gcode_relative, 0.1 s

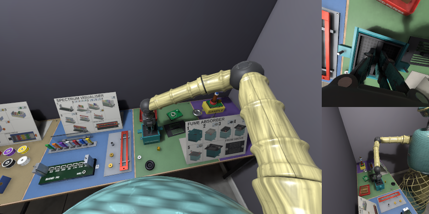R 621 134 107, 0 0 -100, 28 -96 0, 13. Base. Head 6 46. Camera 130 8 849, 69 7 -72, 10 -99 0

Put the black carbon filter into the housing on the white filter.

G91 G1 X0.0 Y0.0 Z0.0 A0.0 B0.0 C0.0 S41.5
